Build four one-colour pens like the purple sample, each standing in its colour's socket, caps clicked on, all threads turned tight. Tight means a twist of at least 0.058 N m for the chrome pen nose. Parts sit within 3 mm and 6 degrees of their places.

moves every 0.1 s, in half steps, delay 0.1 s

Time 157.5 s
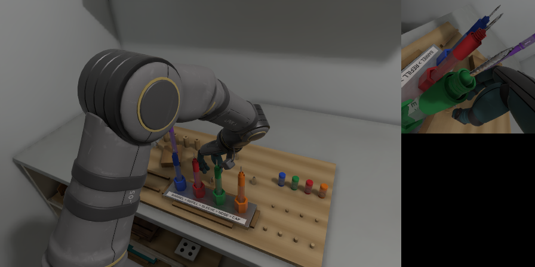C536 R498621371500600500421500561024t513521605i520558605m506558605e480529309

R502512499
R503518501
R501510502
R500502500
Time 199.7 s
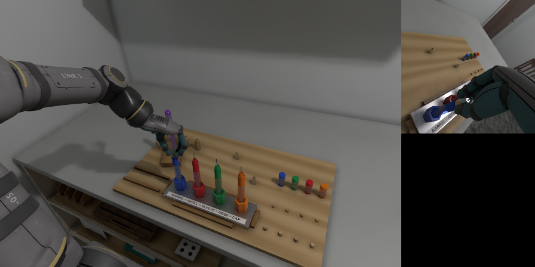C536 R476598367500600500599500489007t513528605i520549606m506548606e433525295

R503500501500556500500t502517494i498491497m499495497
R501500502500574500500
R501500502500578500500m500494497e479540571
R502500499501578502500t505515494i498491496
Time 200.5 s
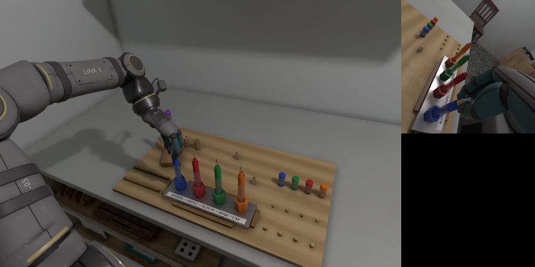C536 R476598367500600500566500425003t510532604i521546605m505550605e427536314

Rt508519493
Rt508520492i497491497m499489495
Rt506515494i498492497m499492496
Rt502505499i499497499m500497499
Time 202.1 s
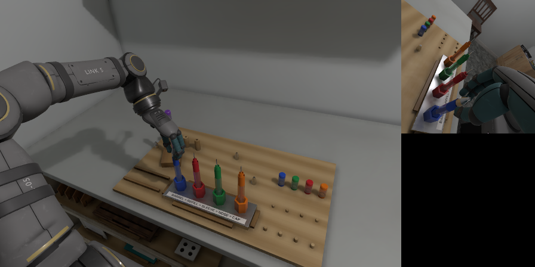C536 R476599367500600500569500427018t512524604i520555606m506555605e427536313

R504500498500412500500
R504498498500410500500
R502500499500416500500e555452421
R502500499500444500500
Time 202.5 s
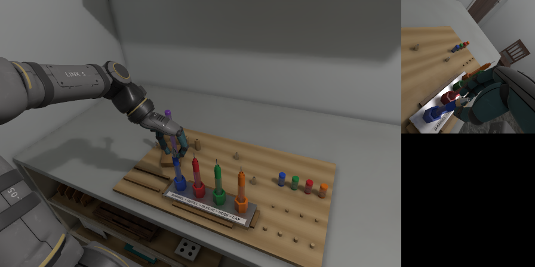C536 R476598367500600500597500475018t513524604i520555606m506555605e430527299

hold
hold
hold
hold
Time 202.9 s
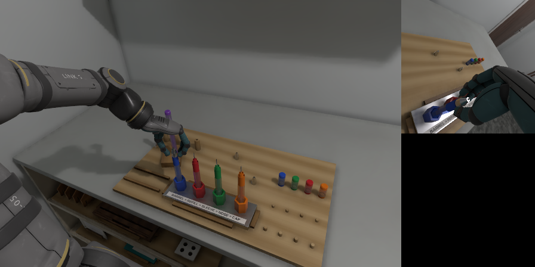C536 R476598367500600500600500500018t513524604i520555606m506555605e436523292

R502502499501500502500t500504500i500494500m500495500
hold
Rt500504500i500494500m500495500
Rt500504500i500493500m500495500
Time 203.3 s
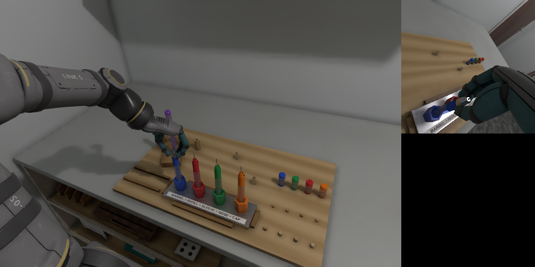C536 R476599367500600500600500500011t513527604i520550606m506551605e436523292

R501500502t500504500m500495500
Rt500499500i499499499m500494500
Rt501505498i499496498m500498498
R502500499500504500500t502514495i498493497m499496497
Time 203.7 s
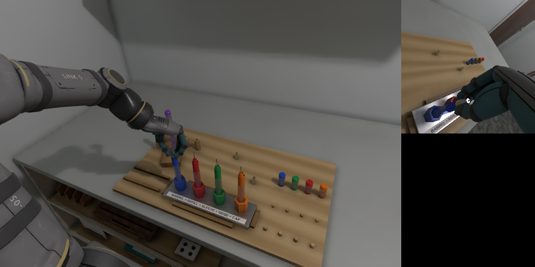C536 R476599367500600500600500499008t512526605i520547606m506547606e436523292

R503500501500528500500t502520493i498490497m499494496
R503500501500556500500t501515495i498492497m499494497
R501500502500574500500
R500500500498578501500
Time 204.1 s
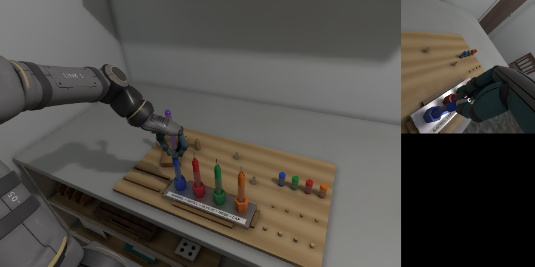C536 R476599367500600500597500477005t511530604i521546606m505548605e432525296

R500500500498578501500t504513495m500493496
R501500502501572502500e492536564
R500500500501548502500
R502500499501522502500t507512496m499491496
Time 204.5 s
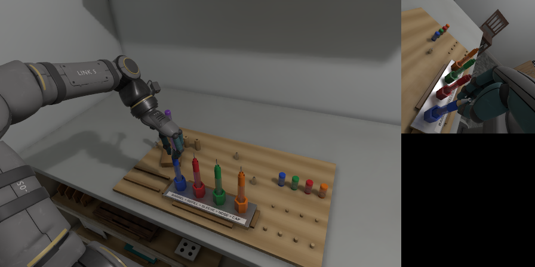C536 R476599367500600500573500432004t510530603i520545605m506549605e427534311

hold
Rt506514495m499489495
Rt506516494i498492497
Rt504513496i498494498m500491496
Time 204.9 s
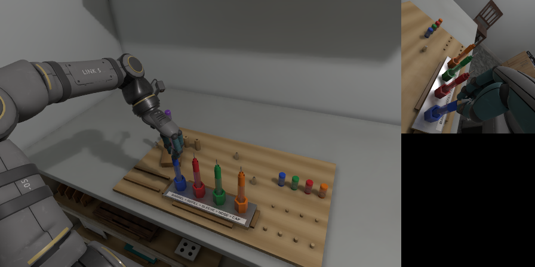C536 R476599367500600500571501430004t511530604i520545605m505549605e427535312

Rt501504499i499498499m500497499
Rt500499500i500501500m500501500
Rt500499500i500502500
Rt501498500i500503500m500502500
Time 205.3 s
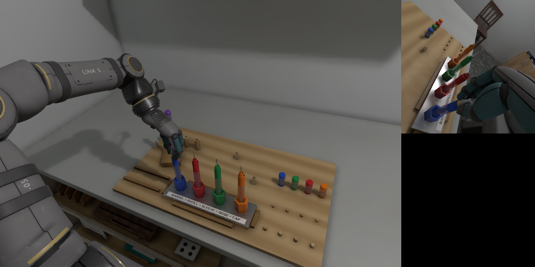C536 R476599367500600500572501430007t510529604i521546605m505550606e427535312

Rt501498500i500503500m500502500
Rt501494500i501508500m500506500
Rt502492501i501511500m500506500
Rt501494501i499509500
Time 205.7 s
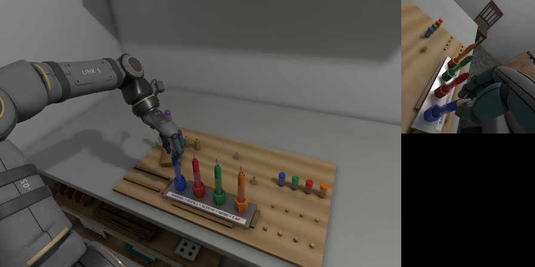C536 R476599367499600500572501430015t511525604i521551605m505554606e427535312

Rt501497500i499505500
Ri499501500
Rt501500500
R502496499
R502480499
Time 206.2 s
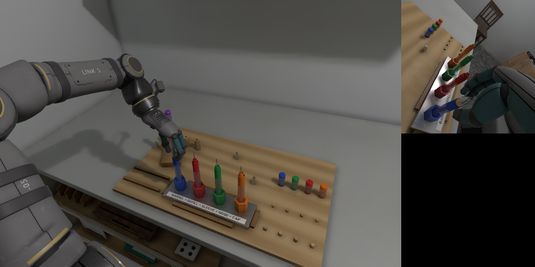C536 R476599367500600500572501430024t512521604i520558605m505557606e427535312

R504464503500498500500
R506462513498482501500
R512472523496462502500
R528488529495440503500e521480483
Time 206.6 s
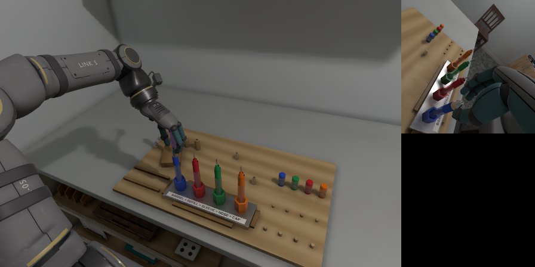C536 R476593368499600500576500435024t513521605i520558605m505557606e428534311

R544498529494428505500
R555510521495422507500
R557516516494420510500
R558522509495420512500
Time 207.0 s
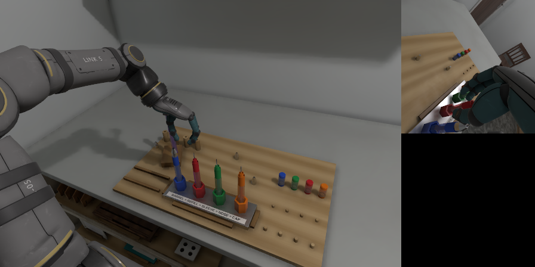C536 R484593373497600495597502476024t513521605i520558605m505557606e433529308

R558526504496420513500e565464465
R556528501496420513500e572466464
R555530499498420514500e572474469
R555530499499422516500e566482476
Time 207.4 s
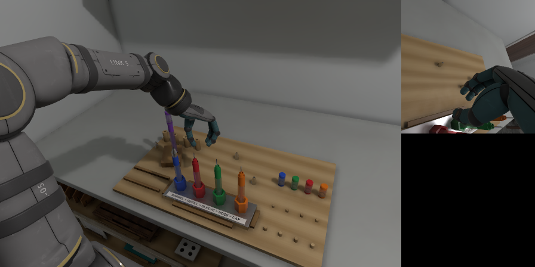C536 R494598374492599488595511528024t513521605i520558605m505557606e444523302

R556532496501422515500
R555530495503422514500
R553532494504420513500
R553530494506422513500
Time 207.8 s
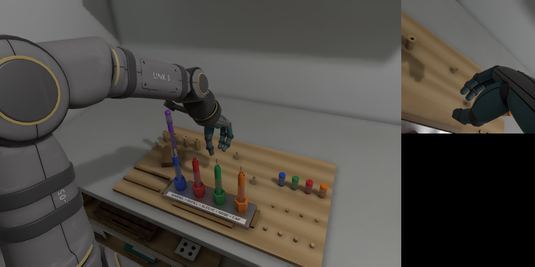C536 R504604373489598483568519571024t513521605i520558605m505557606e455521299

R553532494508422512500e539514538
R552532492513422509500e538520548
R551534490517420507500e539528556
R549534491521420503500e542534562
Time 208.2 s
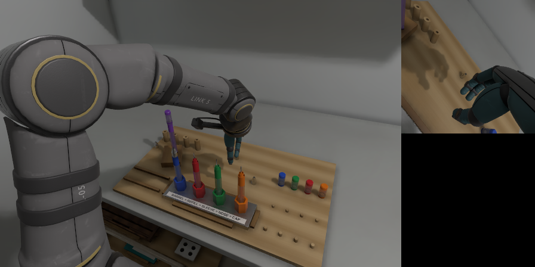C536 R513611371491598484524518595024t513521605i520558605m505557606e462523305

R547534492524422499500e545544567
R546536493522422496500e542554571
R543536492521424494500e538570580
R534534492515434495500e528572573
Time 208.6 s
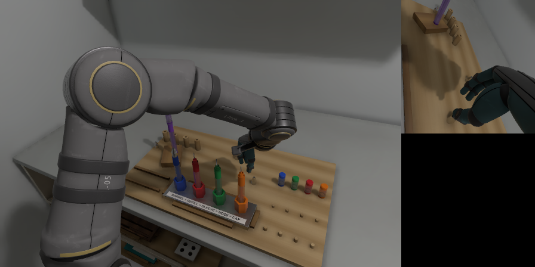C536 R523618370497600496468503595024t513521605i520558605m505558606e472534321

R524528495509448496500e519566560
R512518496504468498500e509544536
R504508498502486499500
hold
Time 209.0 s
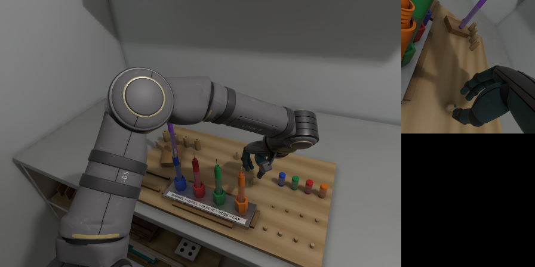C536 R527622369500600500446500584024t513521605i520558605m505558606e475544330

hold
hold
R503518501500502500500e499514512
R504536500e498528523
R503546501e496538529
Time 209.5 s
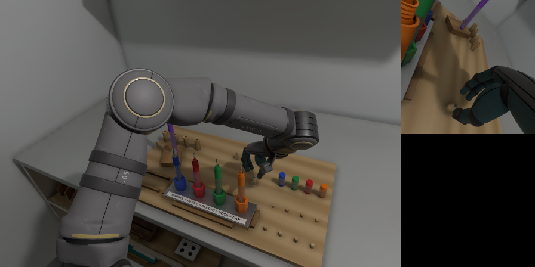C536 R527623369500600500446500584024t513521605i520558605m505558606e475544330

R502542499e496538527
R502528499e496526518
hold
hold
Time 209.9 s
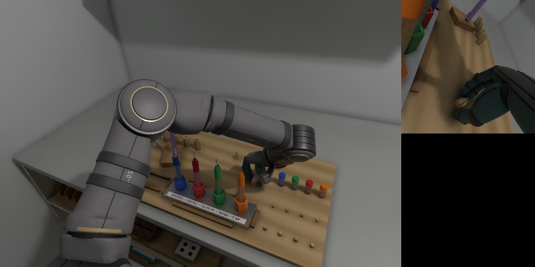C536 R527631369500600500447500585024t513521605i520558605m505558606e474551335

R500500500
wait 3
Rt500505500i500495500m500494500
hold
Rt500505500m500494500
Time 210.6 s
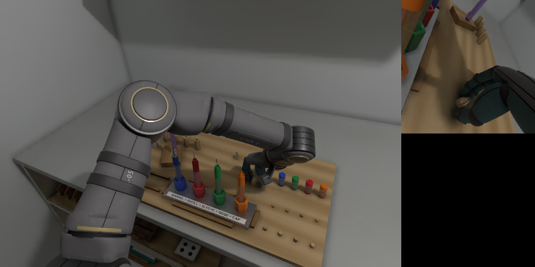C536 R527631369500600500447500585018t513524605i520555605m505554606e474551335

Rt500505500i500495500m500494499
Rt500505500i500495500m500494499
Rt500505500i500495500m500494500
Rt500505500i500495500m500495500
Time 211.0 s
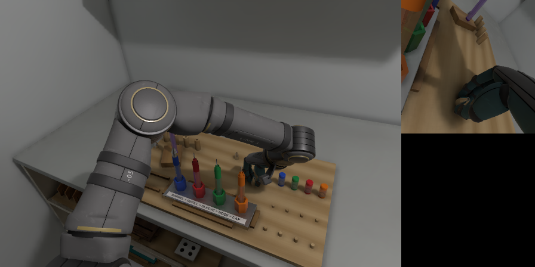C536 R527631369500600500447500585009t513528605i520550605m505548605e474551335

Rt500502499i499499499m500500499
Rt500507498i499498499m500499498
Rt501511496i499496498m500497497
R500488500500498500500t501512496i499495498
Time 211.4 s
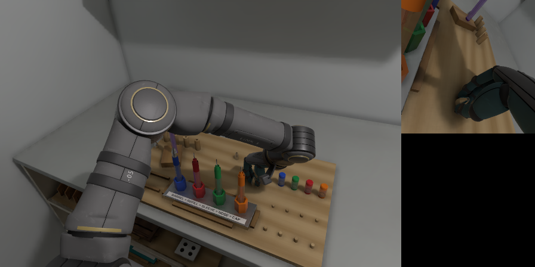C536 R527631369500600500447500585006t513529605i520550605m505547605e474551335

R500466500500492500500i499494498m500495498e490500503
R492442497500474500500e487498502
R479422493500452500500
R462412490501432502500m499495498
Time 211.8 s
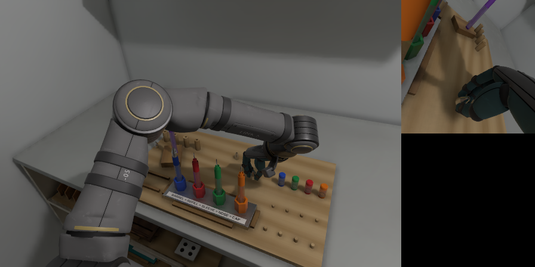C536 R525622369500600500434500576005t513530604i521550605m506547605e472550335

R448410486501424502500
R436416485501420502500e483466479
R428420482499420503500e474464479
R423426480500420504500
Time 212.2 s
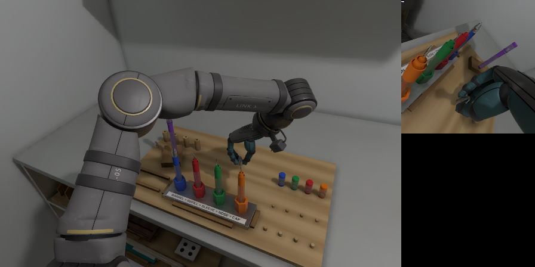C536 R516608367500600501408500540005t513531604i521550605m505547605e470546333

R419430480500420504500
R416436479499420503500e457462472
R414442480499422503500e456460466
R421458481497430504500e468462462
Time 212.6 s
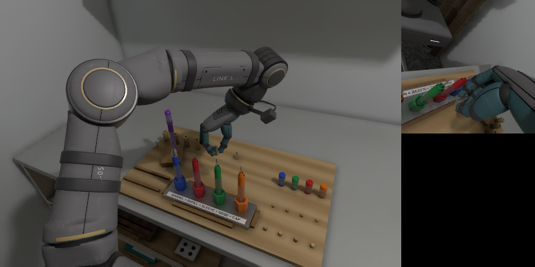C536 R500595363498600500401498490005t513531604i521550605m505547605e463539328

R437476487497446504500e478472469
R462490490498464501500
R482498496
hold
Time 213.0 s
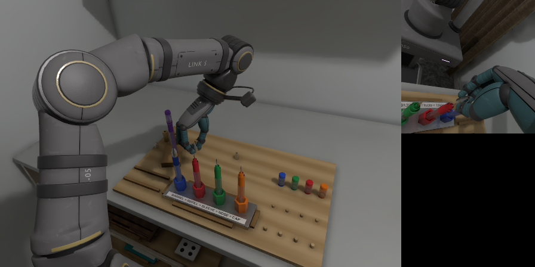C536 R490590360498600498409497459005t513531604i521550605m505547605e458533322

hold
hold
R501510502496500502500
R499520503
R499526503496500502500
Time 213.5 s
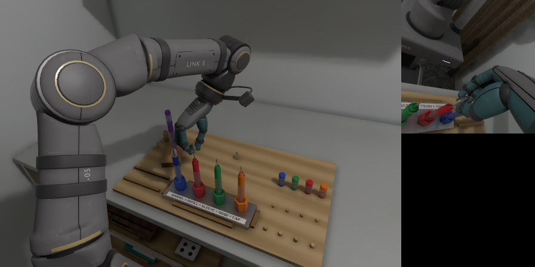C536 R489591360497600498409497458005t513531604i521550605m505547605e457533322

R499526503
R500524500i498493498
R502522499500508500500
R502514499500546500500
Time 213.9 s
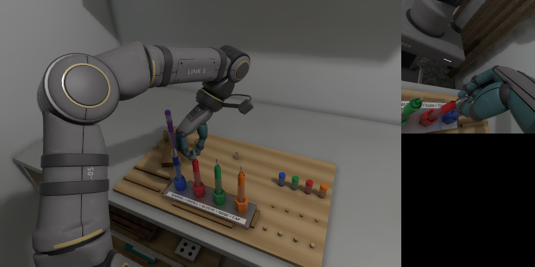C536 R489596361496600496409495458005t513531604i520550605m505547605e457535325

R504506498500588500500
R504502498500616500500
R504502498498624501500
R504500498499626503500e479448414
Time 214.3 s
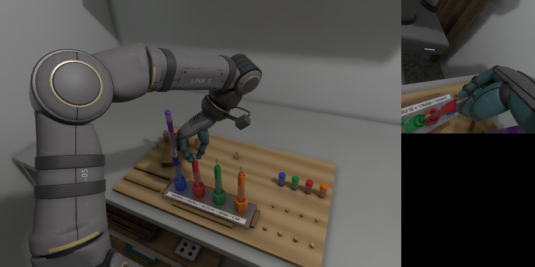C536 R489598361496600498400496502005t512531604i520550605m505546605e457532321

R504500498501626502500
R501502497501614502500e476454389
R500504496499598503500e445480434
R501504497498592501500
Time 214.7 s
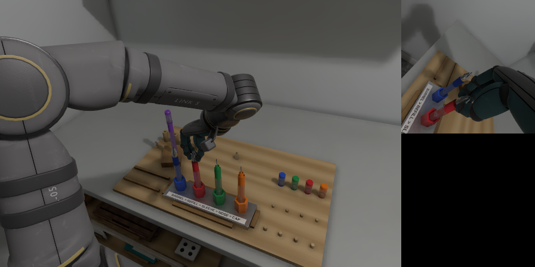C536 R489598361495600502432495573005t512531604i520550606m505546605e452522303

R500502500497602499500e357544509
R498500501499614498500
R497500499499622498500e329602507
R497500499499624498500
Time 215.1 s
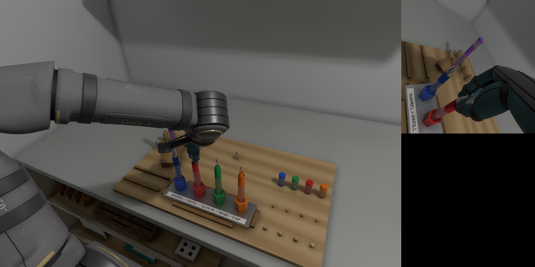C536 R489598360496600504502496600005t512531604i520550606m505546605e422533301

R498502501499624498500e365644503
R498502501499624498500
R500504500500624500500e432626512
R499504503500626500500e464584513
